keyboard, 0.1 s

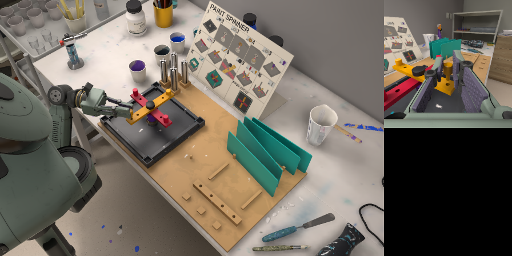R -228 1028 863, 96 -1 -28, -28 0 -96, 16. Camera 1195, -1 80 61, 100 1 0

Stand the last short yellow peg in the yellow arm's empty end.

> f3 x7
